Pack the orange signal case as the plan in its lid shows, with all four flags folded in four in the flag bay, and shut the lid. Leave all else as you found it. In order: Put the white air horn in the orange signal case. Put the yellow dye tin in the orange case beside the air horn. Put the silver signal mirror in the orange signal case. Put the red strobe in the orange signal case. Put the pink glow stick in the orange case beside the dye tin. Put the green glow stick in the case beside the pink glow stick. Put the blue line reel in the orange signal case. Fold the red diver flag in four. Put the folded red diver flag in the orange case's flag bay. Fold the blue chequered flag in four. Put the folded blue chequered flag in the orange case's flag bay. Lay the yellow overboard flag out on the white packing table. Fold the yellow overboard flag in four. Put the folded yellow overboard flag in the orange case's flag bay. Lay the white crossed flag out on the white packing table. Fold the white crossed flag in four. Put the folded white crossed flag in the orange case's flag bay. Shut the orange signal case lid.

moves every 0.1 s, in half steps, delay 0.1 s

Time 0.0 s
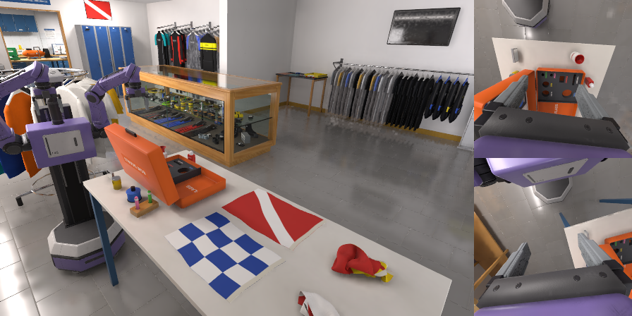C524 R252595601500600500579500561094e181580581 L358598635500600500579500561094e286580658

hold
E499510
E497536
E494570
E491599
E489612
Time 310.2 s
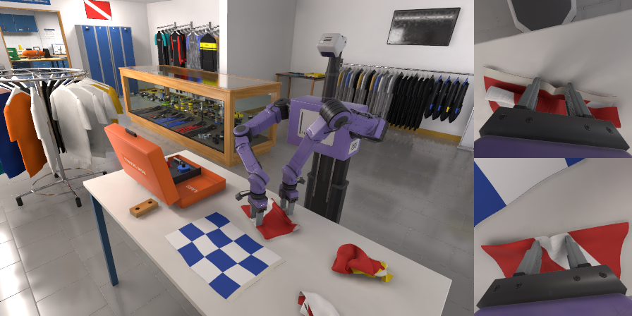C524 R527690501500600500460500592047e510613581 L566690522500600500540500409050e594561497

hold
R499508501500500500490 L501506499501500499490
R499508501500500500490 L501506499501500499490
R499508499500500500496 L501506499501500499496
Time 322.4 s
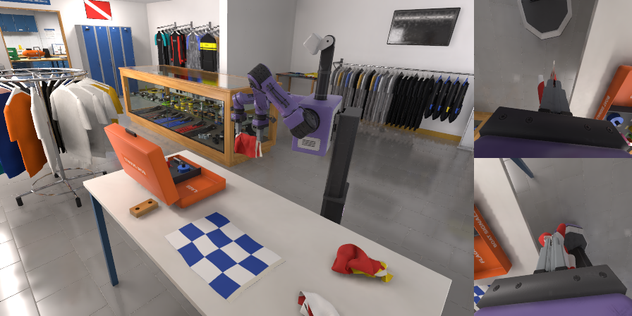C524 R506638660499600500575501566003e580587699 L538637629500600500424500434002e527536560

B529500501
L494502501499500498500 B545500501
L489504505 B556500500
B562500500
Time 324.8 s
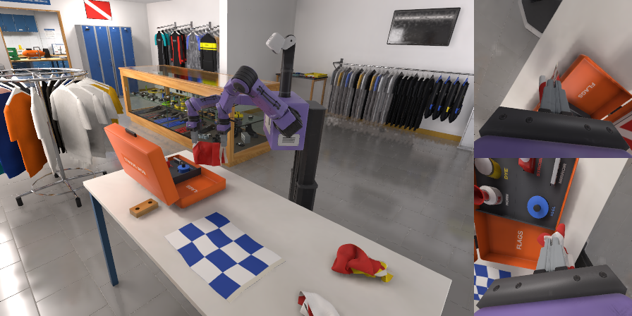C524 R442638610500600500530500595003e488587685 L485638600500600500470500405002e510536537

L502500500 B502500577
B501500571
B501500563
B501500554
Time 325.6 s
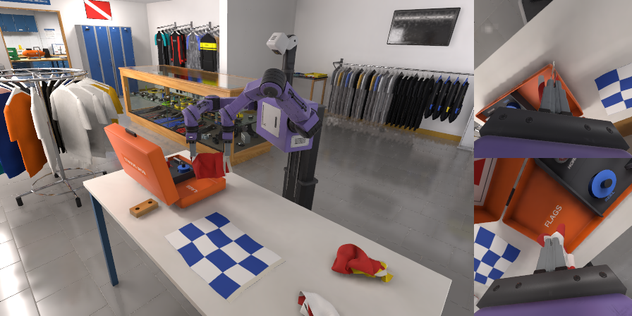C524 R447638566500600500498500600003e465587649 L491638570500600500502500400002e536536518

R500500504
hold
hold
hold
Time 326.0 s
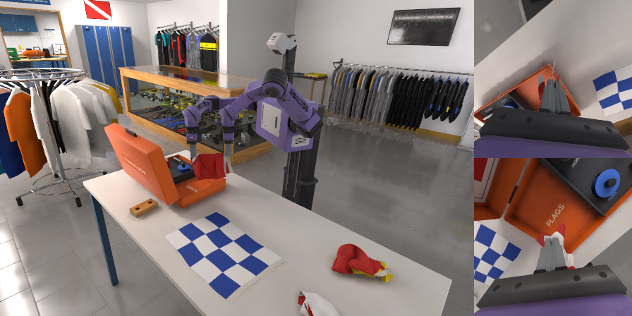C524 R447638565500600500497500600003e464587647 L492638570500600500503500400002e538536517

hold
hold
hold
hold
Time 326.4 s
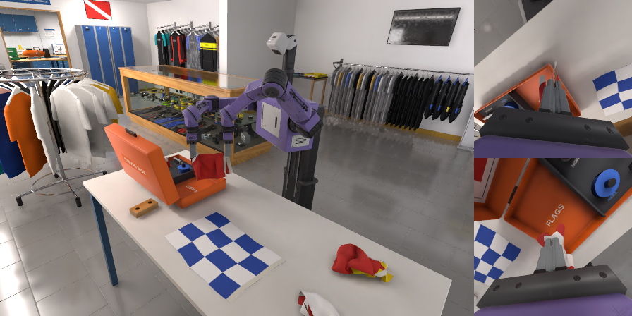C524 R447638565500600500497500600003e464587647 L492638570500600500503500400002e538536517

hold
hold
hold
hold
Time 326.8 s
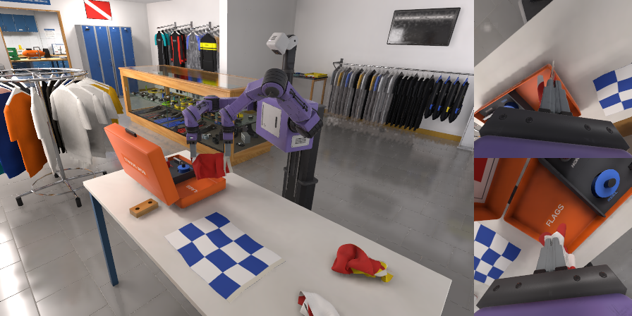C524 R447638565500600500497500600003e464587647 L492638570500600500503500400002e538536517

hold
hold
hold
hold
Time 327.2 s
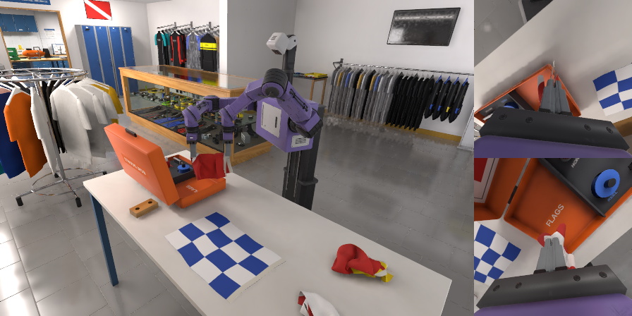C524 R447638565500600500497500600003e464587647 L492638570500600500503500400002e538536517

hold
hold
hold
hold
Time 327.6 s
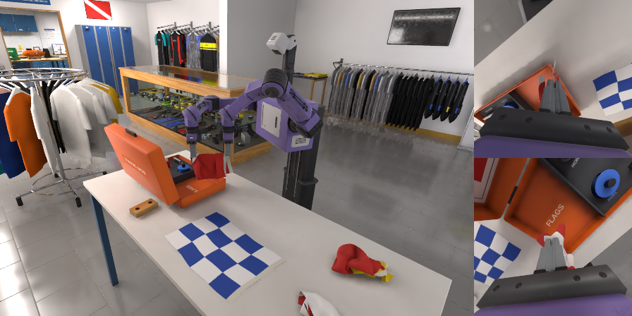C524 R447638565500600500497500600003e464587647 L492638570500600500503500400002e538536517

hold
hold
hold
hold
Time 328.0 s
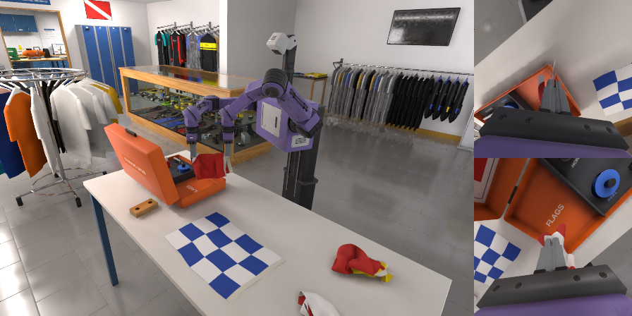C524 R447638565500600500497500600003e464587647 L492638570500600500503500400002e538536517

hold
hold
hold
hold
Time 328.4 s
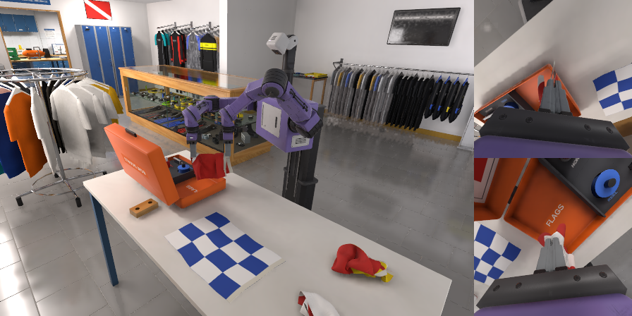C524 R447638565500600500497500600003e464587647 L492638570500600500503500400002e538536517

hold
hold
hold
hold
Le495516482
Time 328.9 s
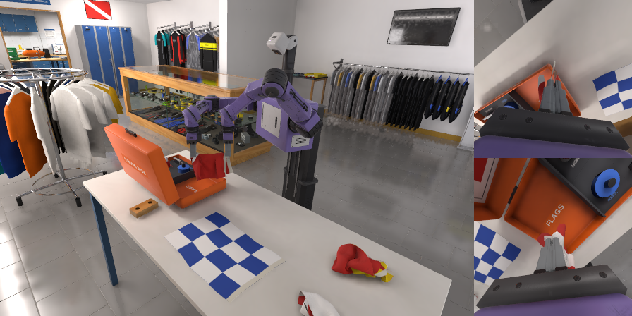C524 R447638565500600500497500600003e464587647 L492638570500600500503500400002e538536517

Le487540457
Le481566436
Le478582427
Le478594428
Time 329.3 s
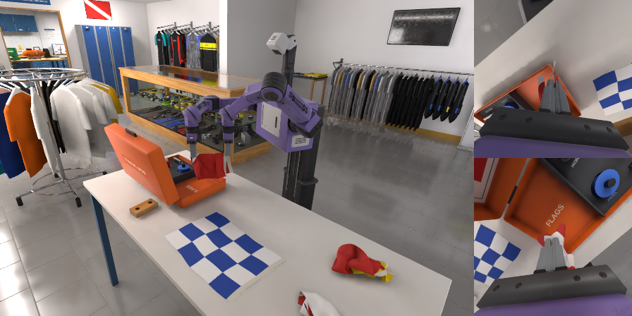C524 R447638565500600500497500600003e464587647 L492637570500600500503500400002e536541513

L500500500e480600434
Le481606441
L500500500e485604451
Le488580468
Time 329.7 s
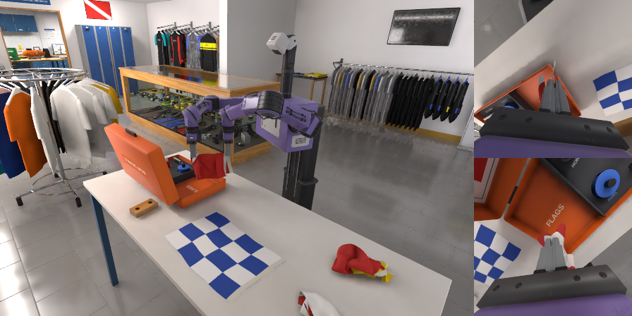C524 R447638565500600500497500600003e464587647 L492637570500600500503500400002e533555502

hold
hold
hold
hold
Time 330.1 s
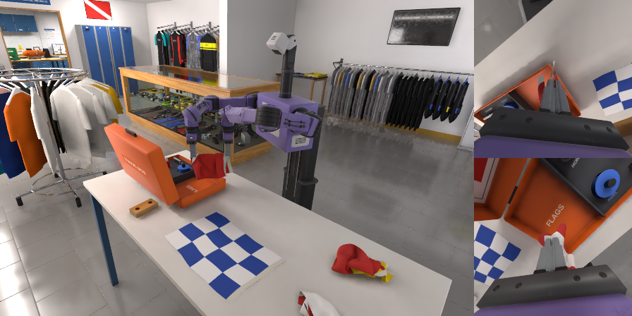C524 R447638565500600500497500600003e464587647 L492638570500600500503500400002e531565498

hold
hold
hold
R498500499502498501500 L497500503502498501500
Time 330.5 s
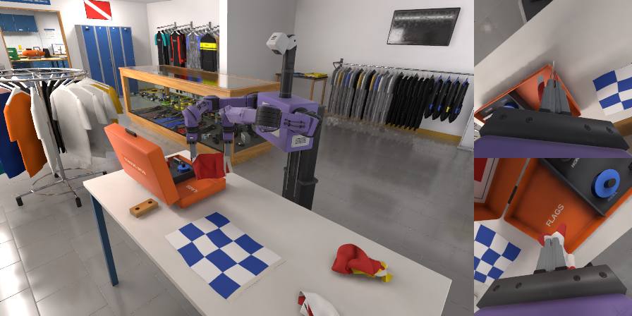C524 R447638565500600500497500600003e464587647 L492638570500600500503500400002e531565498

R495500498504494502500 L491500505504494502500
R488500492505488504500 L482500510505488502500
R481500489508482506500 L474502514509482504500
R475502487511476509500 L465502519511476505500
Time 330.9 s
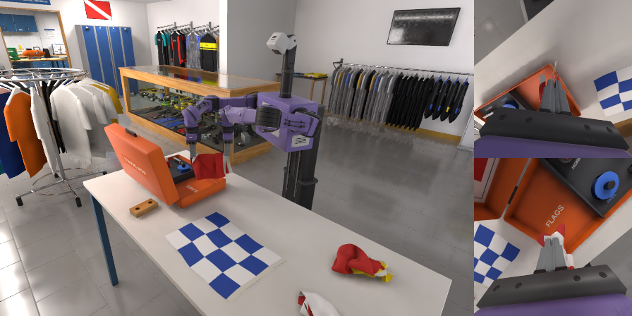C524 R447638565500600501495499600003e465587646 L491638571500600502506502400002e531565498

R470502484513472510500 L457502522515472507500
R468502483515470511500 L454502525515468507500
R466502482515468511500 L451502526516468507500e491514505
R466502482515468511500 L451502526516468507500e488518508
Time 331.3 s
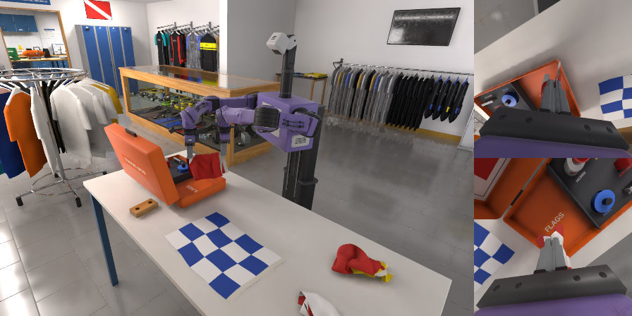C524 R442638562495600507481492598003e466586640 L485638574496600508519508402002e530566500

R466502482514468513500 L451502526516468507500
R465504484514470513500 L450504528516468507500
R466506489513470515500e512510468 L447506531517470510500e491506509
R464508497513472515500e508514477 L445508534517472512500e484516517
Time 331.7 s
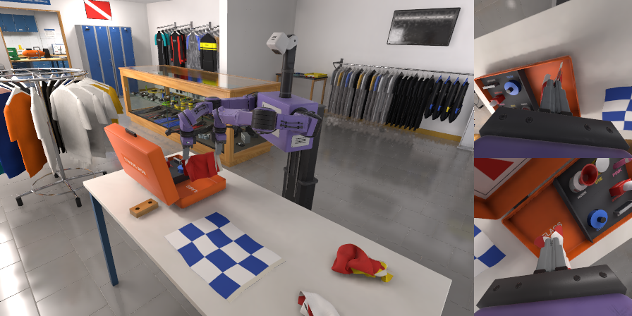C524 R437638560487598513466483592003e468586633 L477638578491598515535517408002e528569501

R463510503512474517500 L444510536516474514500e483518519
R464512506512476517500 L443512538514474513500e479524523
R464512508512478517500 L442512540514476513500
R465512508512478517500 L442512540514476513500
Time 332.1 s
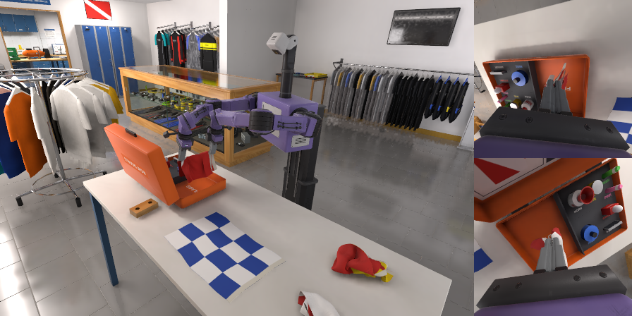C524 R432640560477596518455473585003e469588630 L469640583483596521547527416002e525571504

R465514508510478516500 L441512537516476514500
R467518509510480516500 L444518536514478513500
R466524511509482513500 L449524534512480512500
R470534513508486510500 L457534531511486509500e481526527
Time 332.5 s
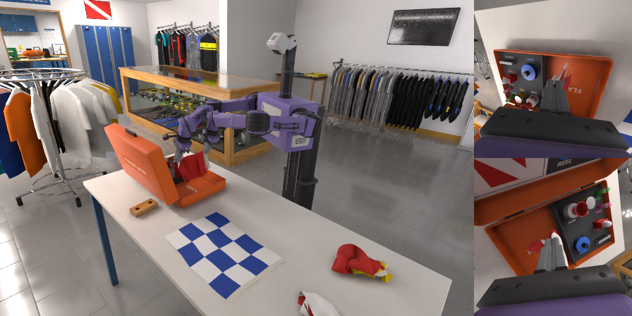C524 R426642561467592520448464577003e469590630 L460642589474593526555536425002e522573509

R474542514506490507500 L463542527507490508500e482534525
R478552514504494506500 L471552524506494505500e482542525
R480558515 L478558519e486542520
R489562510 L488562512
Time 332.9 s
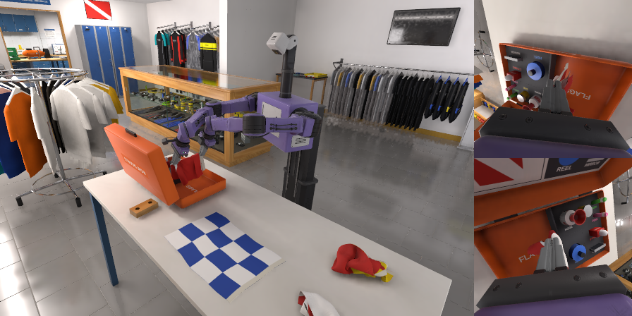C524 R422648563462590522445459573003e469592631 L454648594468591528558542430002e519578513

R496560505 L496560505501500503500
R507558494e508528488 L507558494501500503500
R516554485e512530483 L516554485
R523550478e514530473 L524550476
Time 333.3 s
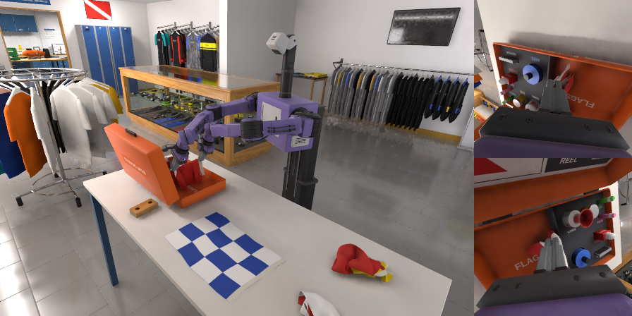C524 R420657564461589522445458572003e469596631 L452657596467590529558543431002e518583515

R528548471 L530548472
R532544468 L531544470
R531542470 L531542470
R531540470 L531540470499500497500
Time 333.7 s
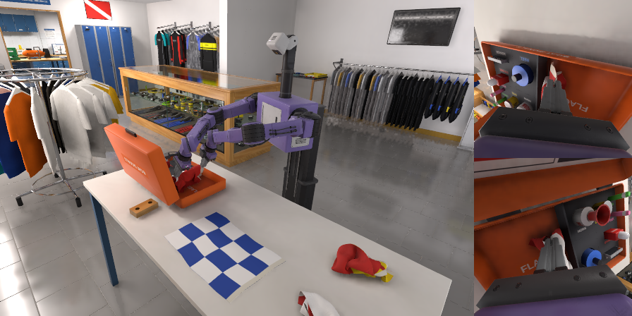C524 R424665560461589522445458572003e472601627 L456665592467590529558544431002e519586511

R531538470 L531538470e517518473
R531538470e524522467 L531538470e518518475
R531536470 L531536470
R531538470 L531538470
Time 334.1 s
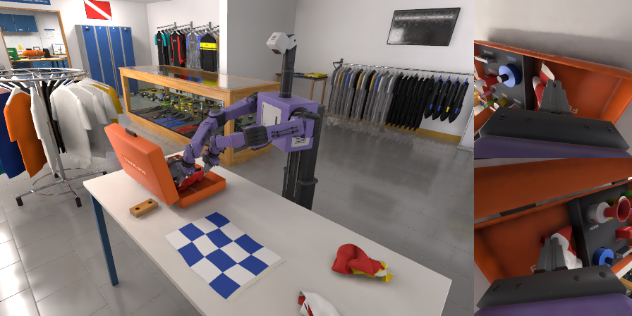C524 R429671556461589522445458572003e475603622 L460671587468590529559543431002e522588507

R530536472498500499500 L530536472498500499500
R528532473 L528534473
R526528477 L526530477
R519522482 L519524482
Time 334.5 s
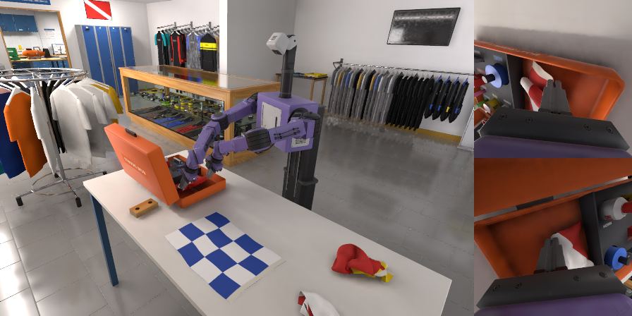C524 R433677551461589522445458572003e479606617 L465677582468590528559542431002e524590504

R516516485 L515516487
R508510493
hold
hold
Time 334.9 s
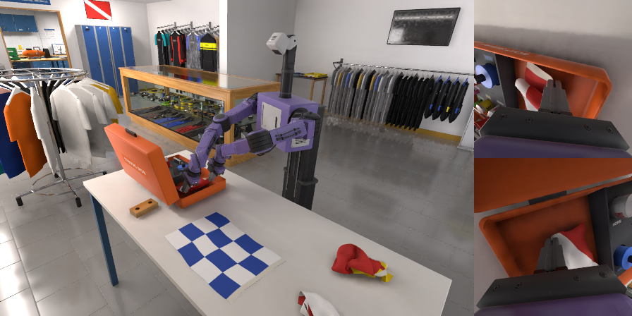C524 R436680549461590521445459572003e481607614 L468680580468590528559542431002e525591502

hold
L500500500
hold
R500502500 L500504500
R501506498 L501506498
R501512498 L503512499
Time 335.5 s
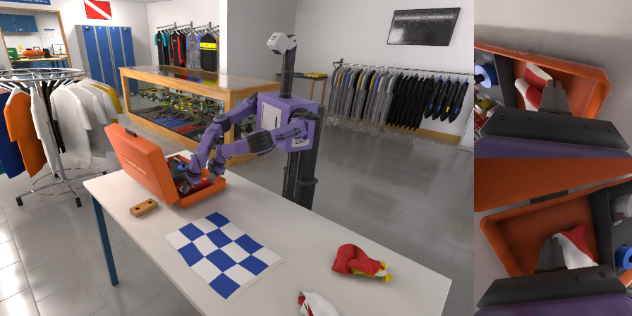C524 R436680548461590521445459572003e482607614 L468680580468591528559542431002e525591502

R503514497500500500510 L503514497500500500510
R504516495500500500505 L503516497500500500505
R504514495 L504514495500500500507
R504510495500498500510
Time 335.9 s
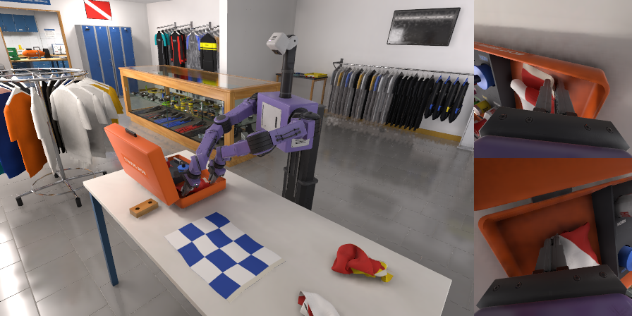C524 R436682548461590521445459572005e483608613 L468682579468591528559542431010e525592502

R503504497500498500518 L504504495500500500509e504506495
R503498497 L506500496e504506495
R507494494500500500503 L507494494500500500503e506500492
R509490491 L509490491e507494490
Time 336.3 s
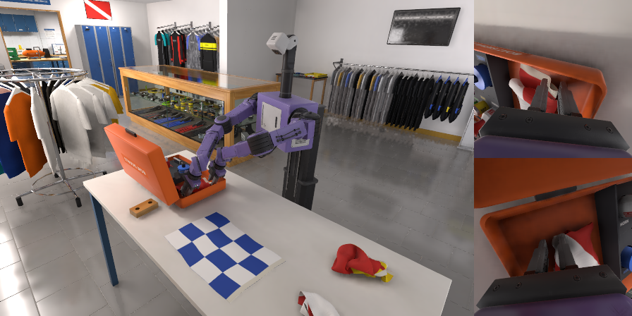C524 R437683547461590521444459572026e484609612 L469683579468591528559542431026e526593501

R512486488 L511486490e512494483
R515482487 L515482487e513486482
R517476486 L517476486e516486479
R518470484e501492498 L517468486
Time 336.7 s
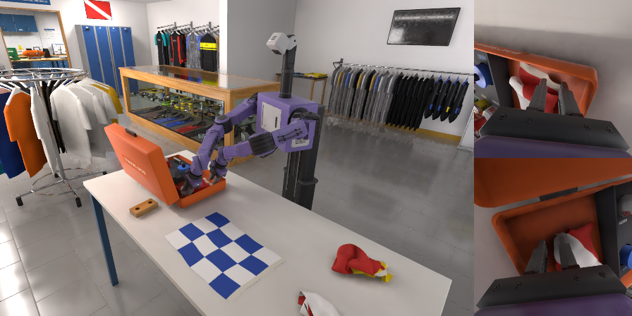C524 R439681546461590521444459572026e484608611 L470681577468590528559542431026e527592499

R520460485 L519460487
R522448486 L522448486
R525436487 L526438486
R533428486 L532428484
